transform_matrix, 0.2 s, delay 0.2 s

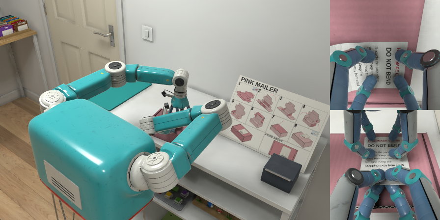R 456 -1 93, 86 11 -50, -25 -75 -61, 3, tips 0 -8 122, 9 0 122, 0 8 123, -9 0 123. L 529 14 82, 1 0 -100, 59 80 0, 38, tips 0 26 123, 26 0 122, 0 -25 122, -26 0 123. Base. Camera -468 -719 968, 64 53 -56, 64 -77 1
right matrix: 0.443 -0.251 0.861 0.456 -0.647 -0.754 0.113 -0.001 0.621 -0.607 -0.496 0.093; gripper: 0.003; thumb: 0.000 -0.008 0.122; index: 0.009 0.000 0.122; middle: 0.000 0.008 0.123; ring: -0.009 0.000 0.123
left matrix: -0.805 0.594 0.006 0.529 0.594 0.805 -0.004 0.014 -0.007 0.000 -1.000 0.082; gripper: 0.038; thumb: 0.000 0.026 0.123; index: 0.026 0.000 0.122; middle: 0.000 -0.025 0.122; ring: -0.026 0.000 0.123
base: 0.000 0.000 0.000

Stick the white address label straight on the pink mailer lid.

right matrix: 0.443 -0.251 0.860 0.456 -0.647 -0.754 0.113 -0.001 0.620 -0.607 -0.497 0.094; gripper: 0.020; thumb: 0.000 -0.015 0.122; index: 0.016 0.000 0.123; middle: 0.000 0.019 0.123; ring: -0.019 0.000 0.122
left matrix: -0.804 0.595 -0.006 0.528 0.595 0.804 -0.006 0.014 0.001 -0.008 -1.000 0.070; gripper: 0.042; index: 0.028 0.000 0.124; middle: 0.000 -0.029 0.125
